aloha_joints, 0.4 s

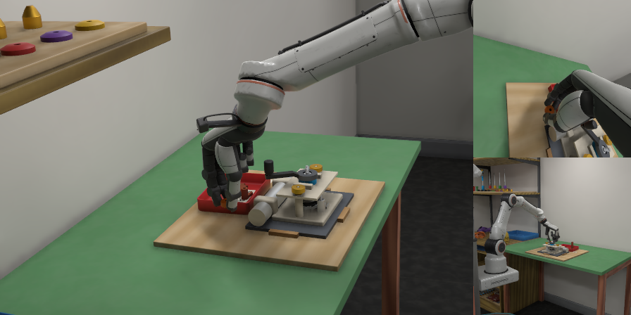R joints -19 21 93 -53 55 58, 709 132 79, 0 0 -100, 86 -51 0, 17, tips 21 45 177, 34 82 178, 8 84 177, -14 57 86, -30 57 77. Torso joints 324. Base. Camera -67 1254 659, 52 -78 -34, -84 -53 -6
[-0.333, 0.358, 1.631, -0.930, 0.956, 1.004, 0.13, 0.021, 0.045, 0.177, 0.034, 0.082, 0.178, 0.008, 0.084, 0.177, -0.014, 0.057, 0.086, -0.030, 0.057, 0.077, 0.324, 0.000, 0.000, 0.000]

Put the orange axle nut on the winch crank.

[-0.279, 0.183, 1.661, -0.859, 1.059, 0.793, 0.01, 0.022, 0.055, 0.174, 0.033, 0.076, 0.176, 0.008, 0.080, 0.176, -0.014, 0.059, 0.081, -0.030, 0.059, 0.073, 0.324, 0.000, 0.000, 0.000]
